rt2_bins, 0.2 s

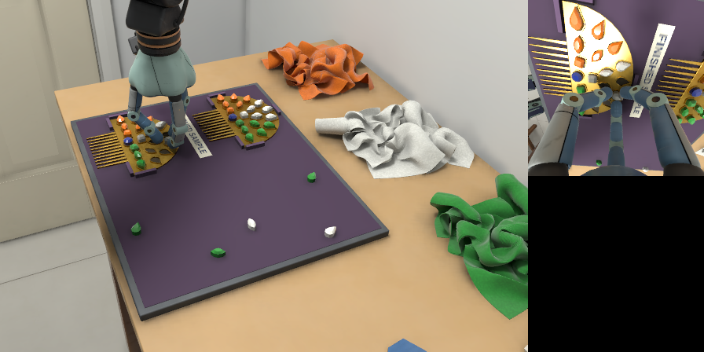R 466 307 833, 0 0 -100, 93 -38 0, 14, tips 0 -15 146, 14 7 147, -13 8 147. Base. Camera 278 -388 1335, 36 69 -63, 90 -43 3

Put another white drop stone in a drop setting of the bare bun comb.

0 128 128 133 128 128 128 230 128 130 128 126 127 128 130 127 128 128 128 128
